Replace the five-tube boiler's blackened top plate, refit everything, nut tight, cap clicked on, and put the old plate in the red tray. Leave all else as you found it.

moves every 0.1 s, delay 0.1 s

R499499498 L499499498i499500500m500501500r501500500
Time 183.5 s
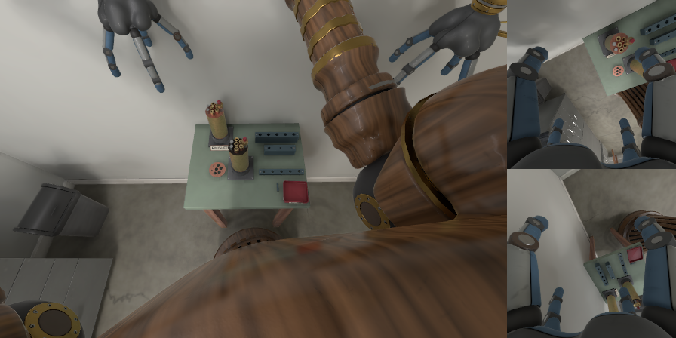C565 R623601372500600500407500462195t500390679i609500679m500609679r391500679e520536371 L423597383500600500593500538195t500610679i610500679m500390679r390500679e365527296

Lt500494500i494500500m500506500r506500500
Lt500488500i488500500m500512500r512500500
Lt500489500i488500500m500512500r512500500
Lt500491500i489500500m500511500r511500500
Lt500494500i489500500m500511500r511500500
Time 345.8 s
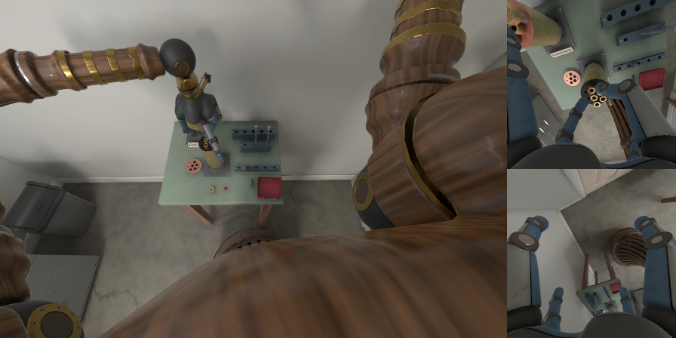C565 R666601321500600500407500462195t500390679i609500679m500609679r391500679e576528371 L454647358500600500587500549026t500523679i646500658m500477679r354500657e365560305

hold
hold
L499503498
L499508497
L498512497
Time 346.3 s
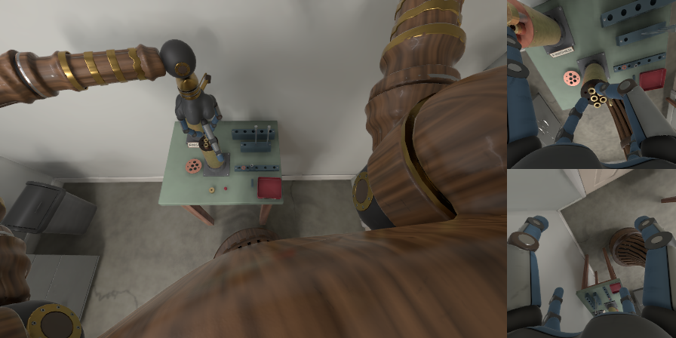C565 R666601321500600500407500462195t500390679i609500679m500609679r391500679e576528371 L454649357500600500587500549026t500523679i646500658m500477679r354500657e365561305

L498514497
L499511498
L500507499
L500503499
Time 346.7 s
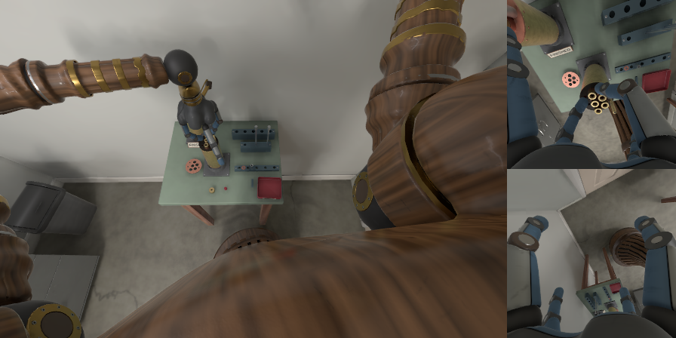C565 R666601321500600500407500462195t500390679i609500679m500609679r391500679e576528371 L454654357500600500587500549026t500523679i646500658m500477679r354500657e365563305

L499501498
hold
hold
Lt500498500m500502500
L500499499t500495500m500504500
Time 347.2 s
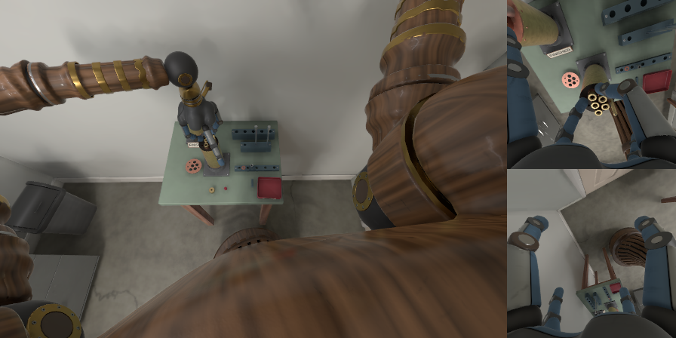C565 R666601321500600500407500462195t500390679i609500679m500609679r391500679e576528371 L453654357500600500587500549025t500522679i646500658m500478679r354500657e365564305

hold
Lt500495500m500505500
Lt500495500m500505500
Lt500495500m500505500
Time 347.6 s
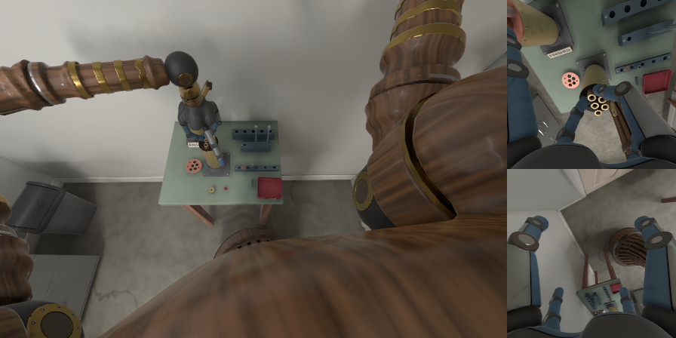C565 R666601321500600500407500462195t500390679i609500679m500609679r391500679e576528371 L454654357500600500587500549014t500516679i646500658m500482679r354500657e365564305

Lt500499499m500501499
Lt500493495i498500501m499511493r503500503
Lt500486491i495500504m499520487r506500505
Lt500482489i492500506m499525484r508500506
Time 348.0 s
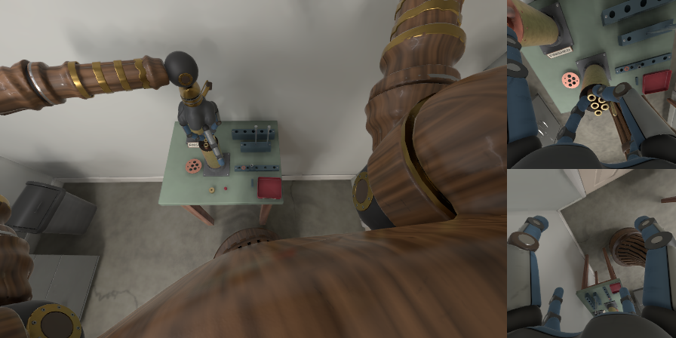C565 R666601321500600500407500462195t500390679i609500679m500609679r391500679e576528371 L454654357500600500587500549011t500515678i642500661m501484678r358500661e365564305

Li492500506r508500506
Li492500506r508500506
Li492500506r508500505
Lt500489493i492500505m499517490r508500505
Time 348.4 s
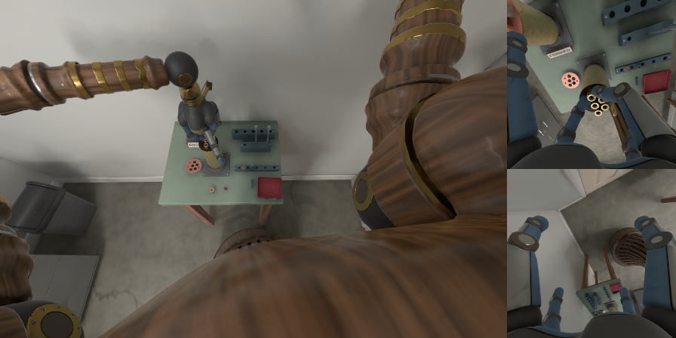C565 R666601321500600500407500462195t500390679i609500679m500609679r391500679e576528371 L454654357500600500587500549010t500515678i633500668m501485678r368500668e365564305

Lt500494497i492500505m498510495r508500505
Li492500505r508500505
Li492500505r508500504
Li491500505r508500504
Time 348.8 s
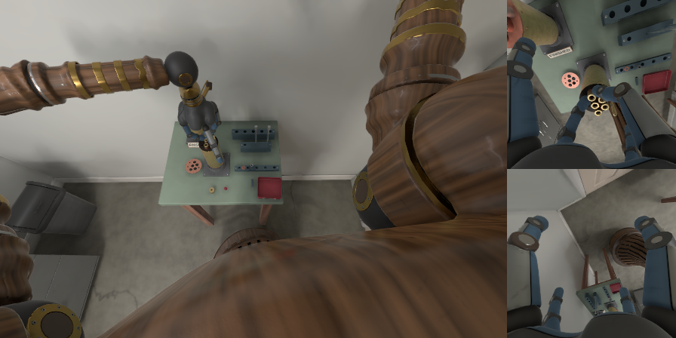C565 R666601321500600500407500462195t500390679i609500679m500609679r391500679e576528371 L454654357500600500587500549012t500516679i623500674m500484678r377500673e365564305

Lt500492496r507500504
L500498498
L500493498i497500501r504500502
L499486499
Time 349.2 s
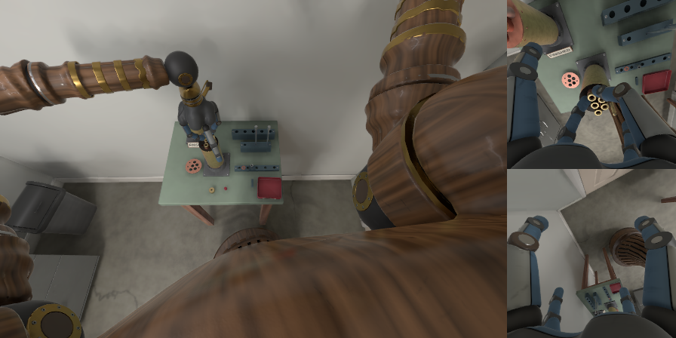C565 R666601321500600500407500462195t500390679i609500679m500609679r391500679e576528371 L454652357500600500587500549012t500515679i617500677m500484678r383500676e365563305

L499476499
L499466498
L499456498t500491495i499500500m500513493
L500449498t500489494m500516491
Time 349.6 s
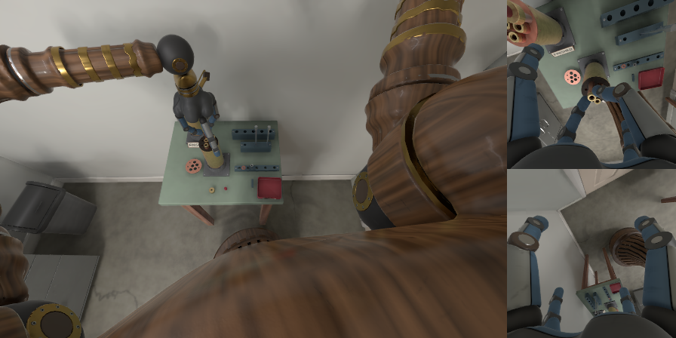C565 R666601321500600500407500462195t500390679i609500679m500609679r391500679e576528371 L454636357500600500587500549012t500515678i616500677m500484678r384500677e364555304

L500447498t500487492m500518489
L500446499t500486491m499521487
L499446499t500484490m499523485
L499447499m498524484e504478498
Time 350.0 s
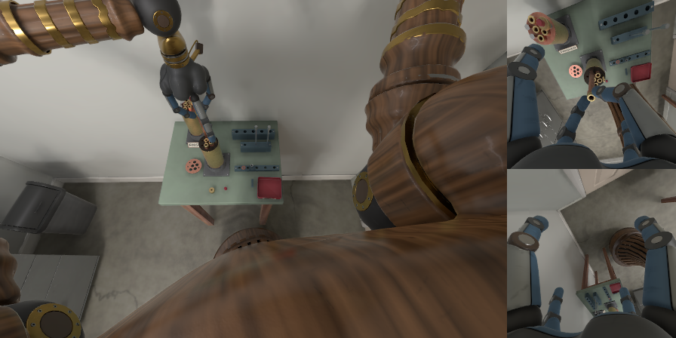C565 R666601321500600500407500462195t500390679i609500679m500609679r391500679e576528371 L454616357500600501587500549010t500514678i615500677m501484678r384500677e365542302

L500449499
L500453498
L500462498500501500500
L500473499500502500500
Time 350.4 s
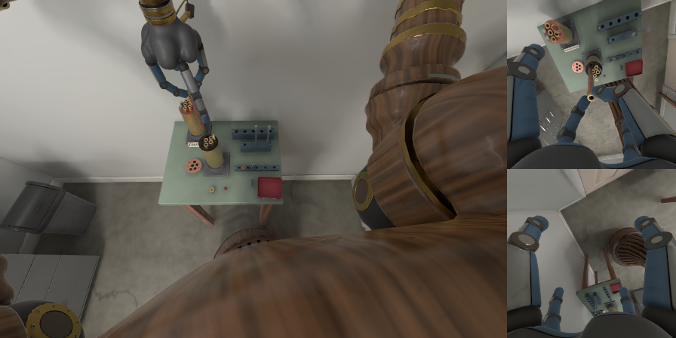C565 R666601321500600500407500462195t500390679i609500679m500609679r391500679e576528371 L454596357500600501587500549010t500514678i615500677m501485678r384500677e366532300

L501486500499504500500
L503496501499506500500
L507500503500509500500
L510500504501512500500
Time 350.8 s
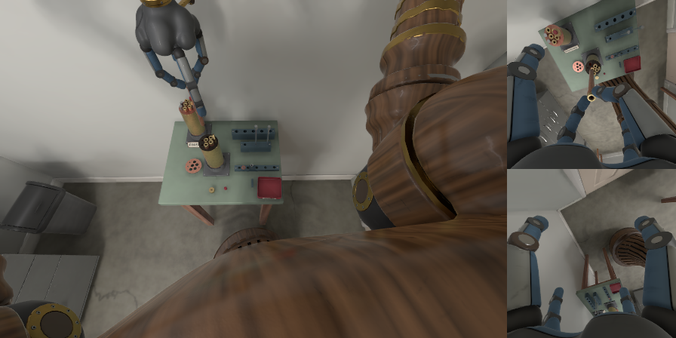C565 R666601321500600500407500462195t500390679i609500679m500609679r391500679e576528371 L456592359500600500593500538010t500514678i615500677m501485678r384500677e368532302

L515499506501514500500
L519499508500516500500
L523499511500517500500
L526500513500518500500
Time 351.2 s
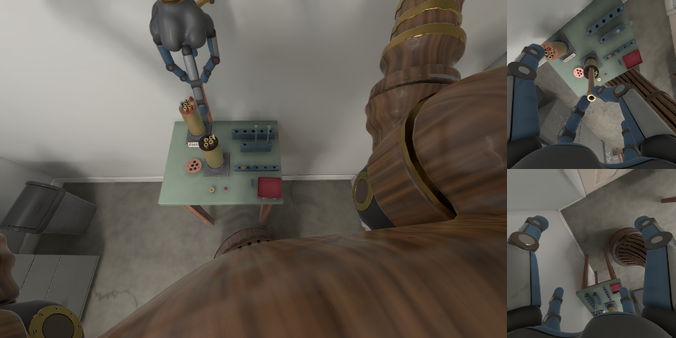C565 R666601321500600500407500462195t500390679i609500679m500609679r391500679e576528371 L465592364500600500599500514010t500514678i615500677m501485678r384500677e375533308

L527504513501518500500
L527509513501518500500
L528512513501518500500
L528513514501518500500
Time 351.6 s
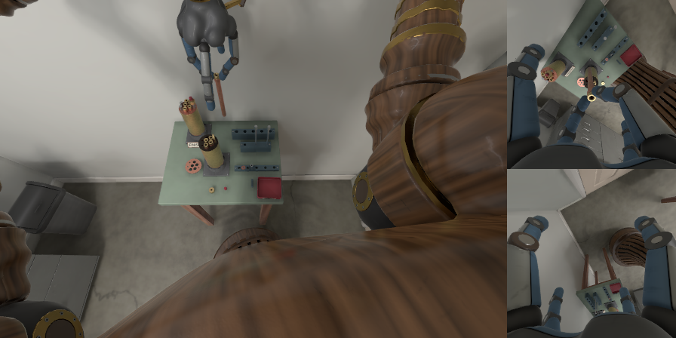C565 R666601321500600500407500462195t500390679i609500679m500609679r391500679e576528370 L476596370499600500599500489010t500514678i615500677m501485678r384500677e387537317

L528513514501518499500
L528513513501518499500
L528513513501518500500
L529513514501518500500
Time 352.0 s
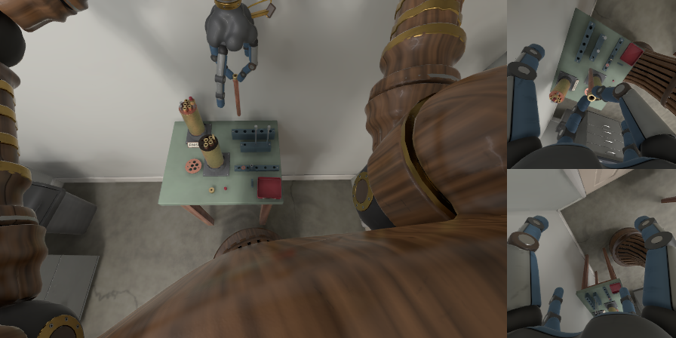C565 R666601321500600500407500462195t500390679i609500679m500609679r391500679e576528370 L489603376500600500593500462010t500514678i615500677m501485678r384500677e399542324

L529513514501517500500
L528513514501517499500
L528513514501518499500
L527513513501518500500
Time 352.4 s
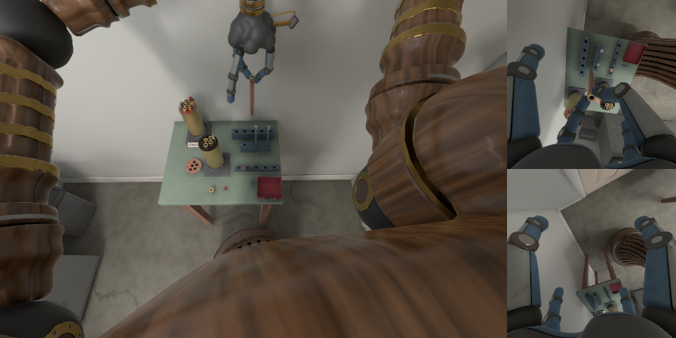C565 R666601321500600500407500462195t500390679i609500679m500609679r391500679e575528370 L501609384500600500579500439010t500514678i615500677m501485678r384500677e412546329

L527513512501518500500
L526513512501518499500m497523485
L522512511501518499500
L519512509501517500500
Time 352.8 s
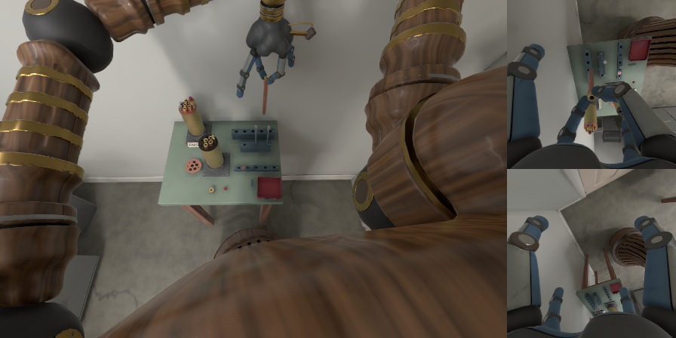C565 R666601321500600500407500462195t500390679i609500679m500609679r391500679e575528370 L513615390500600499559500419010t500514678i615500677m500485678r384500677e425550331

L515513507501517500500
L511513505501516500500
L507514503501514499500
L504516501501512499500
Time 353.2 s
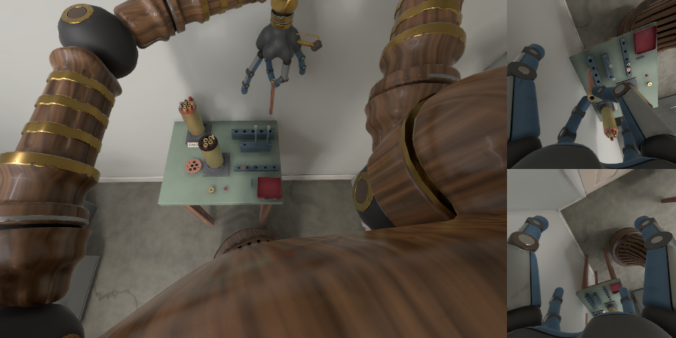C565 R666601321500600500407500462195t500390679i609500679m500609679r391500679e575528370 L518622393500600500538500407010t500514678i615500677m499485678r384500677e432554332

L502521499501510500500m500523485
L501526499500507500500
L500530499500504500500
L499532498
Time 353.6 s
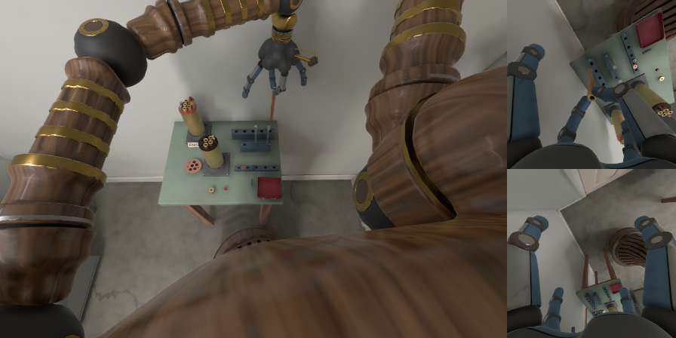C565 R666601321500600500407500462195t500390679i609500679m500609679r391500679e575528370 L519635394500600500527500404010t500514678i615500677m500485678r384500677e434560333

L499529497
L499522498
L500511498
hold
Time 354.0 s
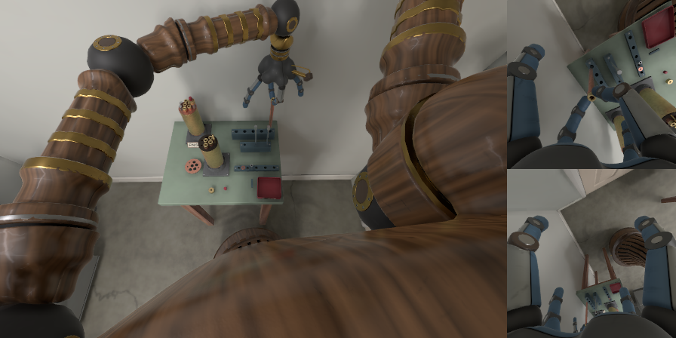C565 R666601321500600500407500462195t500390679i609500679m500609679r391500679e575528370 L519644393500600500527500404010t500514678i615500677m500485678r384500677e434565333

L499499498
hold
L499499498500501500500
hold
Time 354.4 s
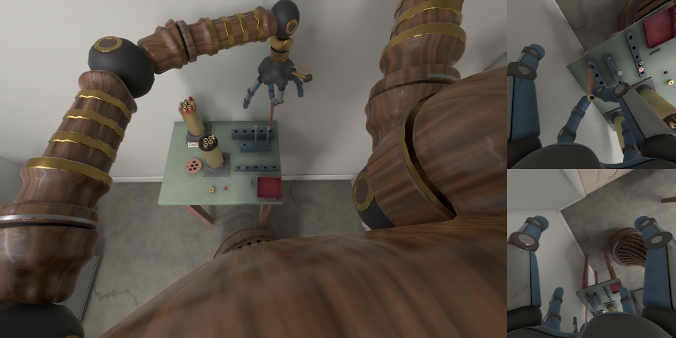C565 R666601321500600500407500462195t500390679i609500679m500609679r391500679e575528370 L519644393500600500526500403010t500514678i615500677m500485678r384500677e434565333

hold
hold
hold
hold
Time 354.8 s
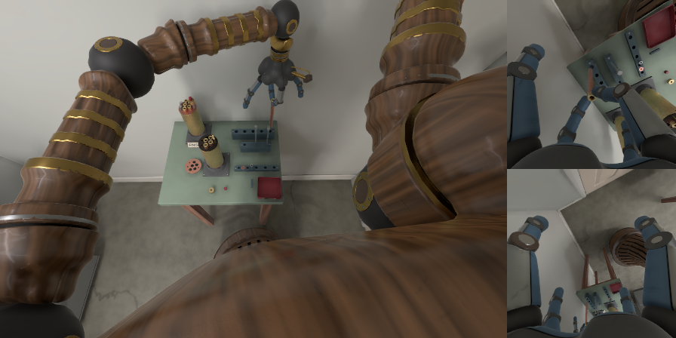C565 R666601321500600500407500462195t500390679i609500679m500609679r391500679e575528370 L519644393500600500526500403010t500514678i615500677m500485678r384500677e434566333

hold
hold
hold
hold
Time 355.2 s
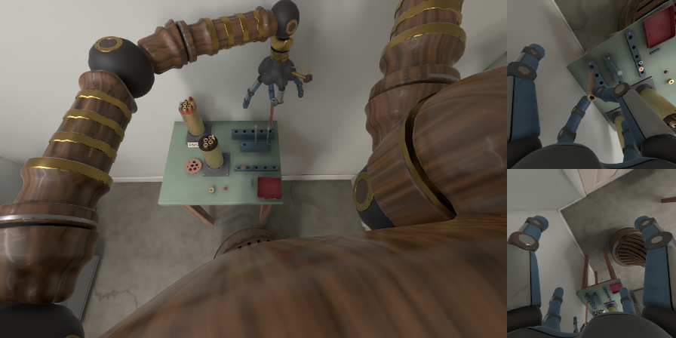C565 R666601321500600500407500462195t500390679i609500679m500609679r391500679e575528370 L519644393500600500526500403010t500514678i615500677m500485678r384500677e434566333

L499500498
L498502498
L498504498500500499500
L499505497
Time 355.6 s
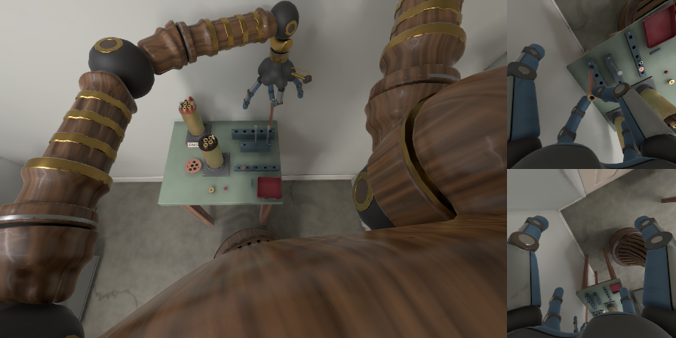C565 R666601321500600500407500462195t500390679i609500679m500609679r391500679e575528370 L519645393500600500526500403010t500514678i615500677m500485678r384500677e433566333

L499506497499500500500
L498505498
L499504498
L499503498
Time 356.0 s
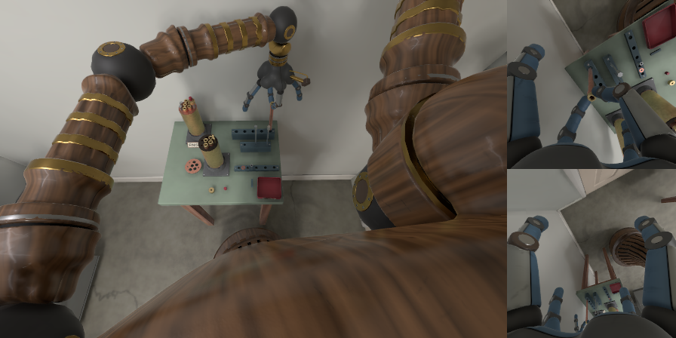C565 R666601321500600500407500462195t500390679i609500679m500609679r391500679e575528370 L519648393500600499526499403010t500514678i615500677m500485678r384500677e433568333

hold
L499499498
hold
hold
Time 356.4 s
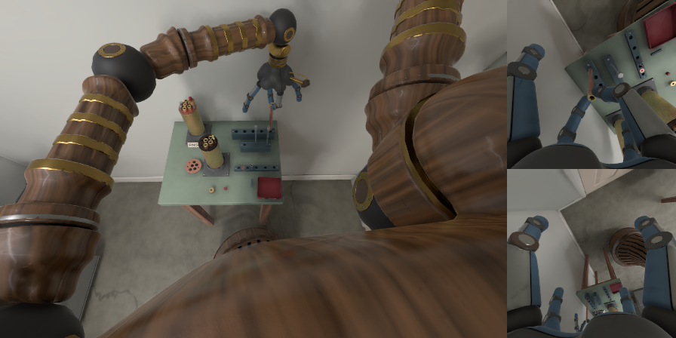C565 R666601321500600500407500462195t500390679i609500679m500609679r391500679e575528370 L519649393500600499526499403010t500514678i615500677m500485678r384500677e433568333

hold
hold
hold
L499499498
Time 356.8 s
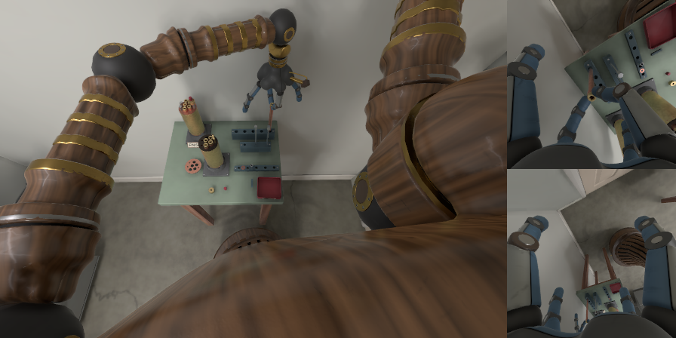C565 R666601321500600500407500462195t500390679i609500679m500609679r391500679e575528370 L519649393500600499526499403010t500514678i615500677m500485678r384500677e433568333

L499500497
L499501497
L499502497
L499503498
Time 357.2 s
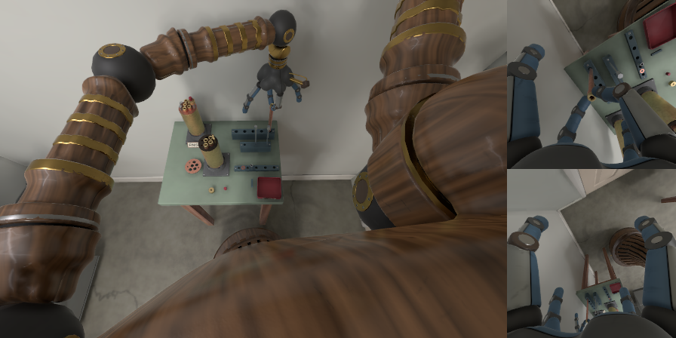C565 R666601321500600500407500462195t500390679i609500679m500609679r391500679e575528370 L518650392500600499526499403010t500514678i615500677m500485678r384500677e433569333

L499503498
hold
hold
hold
L499500499
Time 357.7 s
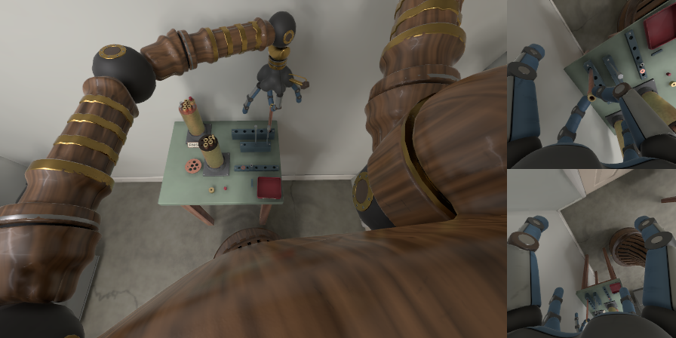C565 R666601321500600500407500462195t500390679i609500679m500609679r391500679e575528371 L518650393500600499526499403010t500514678i615500677m500485677r384500677e433569333

L499498498t500484490m500523486
L500497498
L500495498
hold
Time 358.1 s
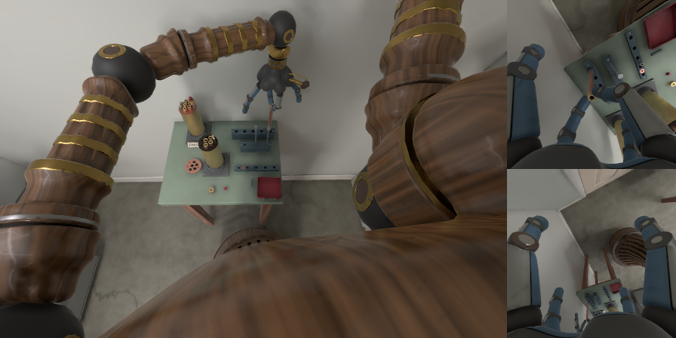C565 R666601321500600500407500462195t500390679i609500679m500609679r391500679e575528370 L519649392500600499526499403010t500514678i615500677m501485678r384500677e433568332

L499497498
hold
hold
hold
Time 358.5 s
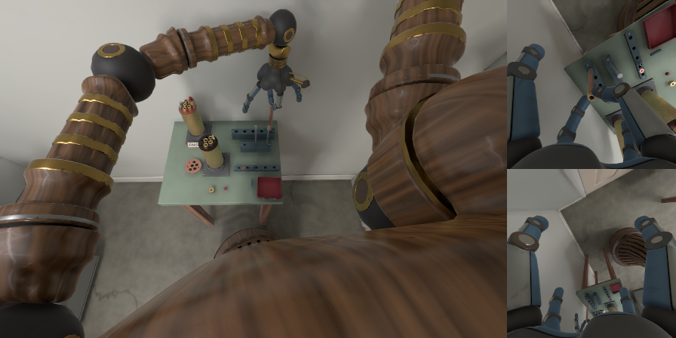C565 R666601321500600500407500462195t500390679i609500679m500609679r391500679e575528370 L518649392500600499526499403010t500514678i615500677m501485678r384500677e433568333

hold
hold
hold
hold
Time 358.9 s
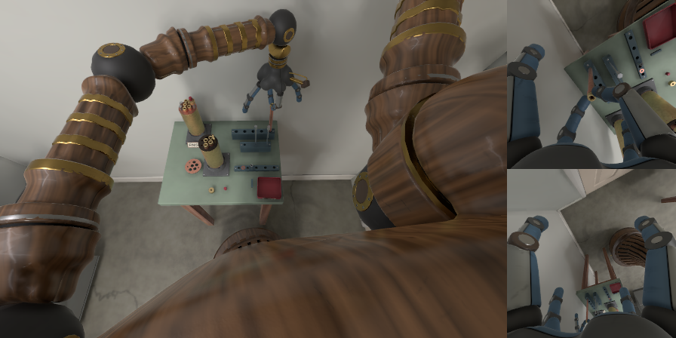C565 R666601321500600500407500462195t500390679i609500679m500609679r391500679e575528370 L519649392500600499526499403010t500514678i615500677m501485678r384500677e433568333

hold
hold
hold
L499500499
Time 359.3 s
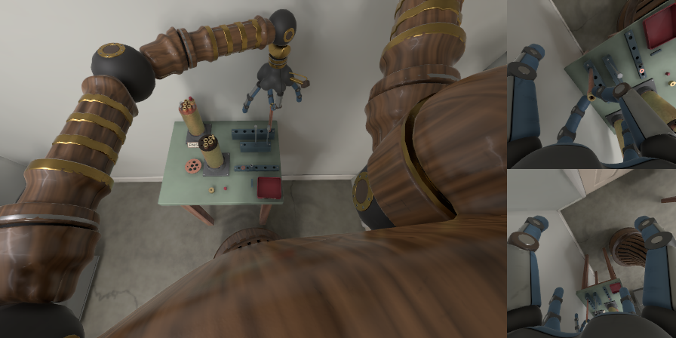C565 R666601321500600500407500462195t500390679i609500679m500609679r391500679e575528370 L519649392500600499526499403010t500514678i615500677m501485678r384500677e433568333

L499501499
L499502499
L499502498
L499503498
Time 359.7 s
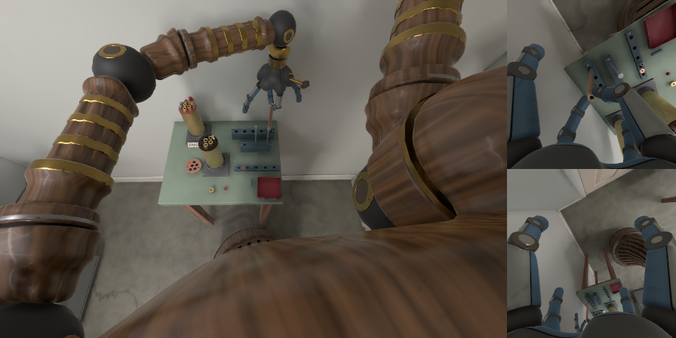C565 R666601321500600500407500462195t500390679i609500679m500609679r391500679e575528370 L518650393500600499526499403010t500514678i615500677m501485678r384500677e433569333

hold
hold
hold
L499501498
L499499498m498524485
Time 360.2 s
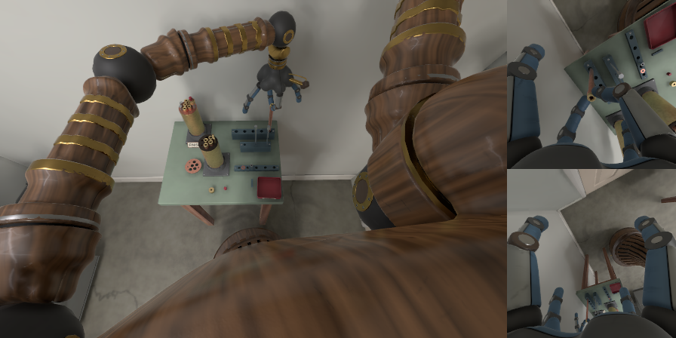C565 R666601321500600500407500462195t500390679i609500679m500609679r391500679e575528371 L518650393500600499526499403010t500514678i615500677m501485678r384500677e433569333

L499497498
L499495498
hold
hold
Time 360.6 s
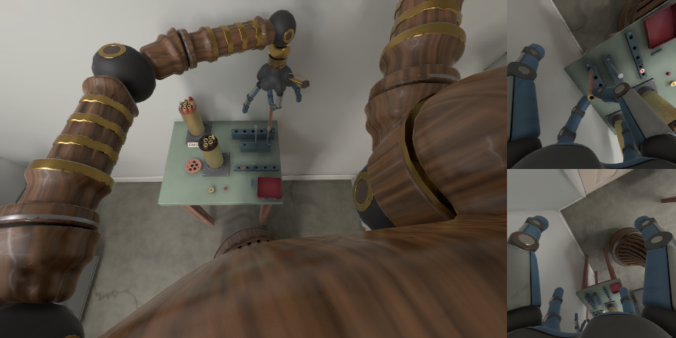C565 R666601321500600500407500462195t500390679i609500679m500609679r391500679e575528370 L518649392500600499526499403010t500514678i615500677m500485678r384500677e433568332

hold
hold
hold
hold
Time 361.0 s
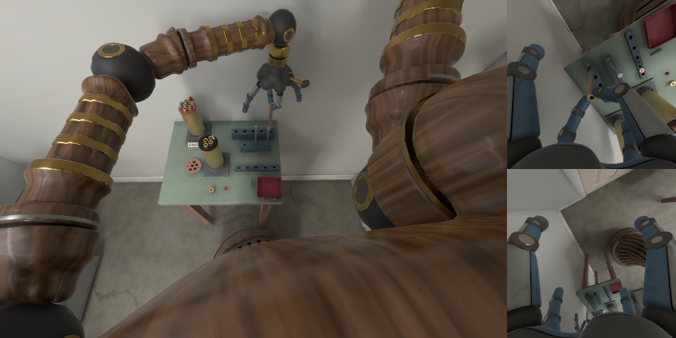C565 R666601321500600500407500462195t500390679i609500679m500609679r391500679e575528370 L518649393500600499526499403010t500514678i615500677m500485678r384500677e433568333

hold
hold
hold
hold
